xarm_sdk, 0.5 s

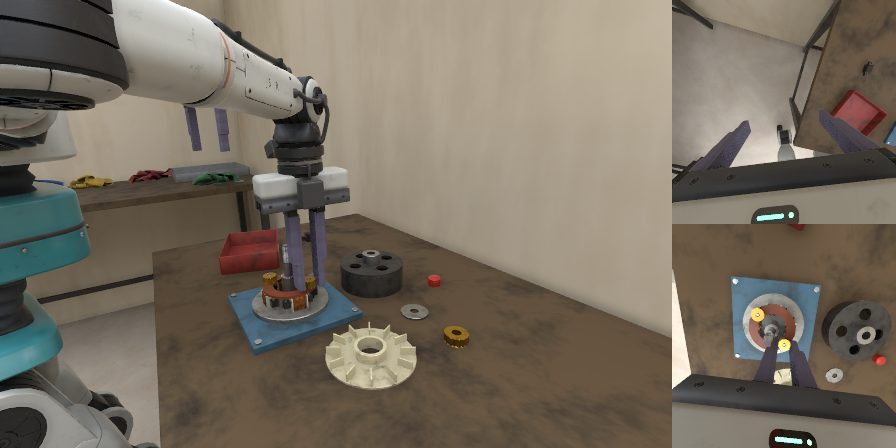R 309 -458 60, 0 0 -100, 90 -44 0, 21. L 500 80 240, 0 0 -100, 0 -100 0, 128. Base. Camera -35 -801 292, 74 61 -29, 63 -78 -5
right.set_servo_cartesian([308.6, -458.1, 59.7, 179.7, 0.0, 63.8])
right.set_gripper_position(138)
left.set_servo_cartesian([499.9, 79.8, 239.7, 179.9, 0.0, 0.0])
left.set_gripper_position(850)
base.move(0.0, 0.0, 0.0)

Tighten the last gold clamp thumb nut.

right.set_servo_cartesian([311.0, -457.8, 59.8, 179.8, 0.0, 110.3])
right.set_gripper_position(238)
left.set_servo_cartesian([499.7, 79.6, 239.5, 179.9, 0.0, 0.0])
base.move(-0.1, 0.0, 0.0)
